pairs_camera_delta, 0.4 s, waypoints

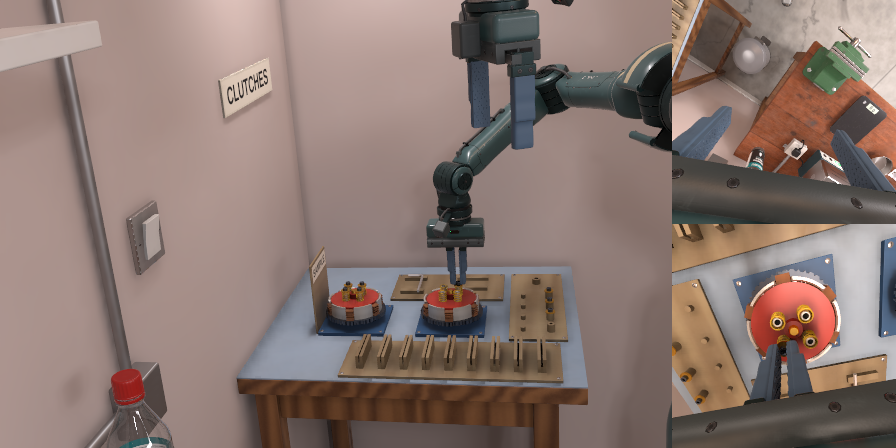R 247 108 1631, 9 95 31, -97 2 24, 9. L 176 -105 861, 9 95 31, 18 29 -94, 110. Base. Camera 724, -9 -95 -31

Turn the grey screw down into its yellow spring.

R: position x=+0 y=+1 z=+0 rotation rx=+1.1 ry=+11.4 rz=+3.8 grip=-9 | L: position x=+0 y=+0 z=+0
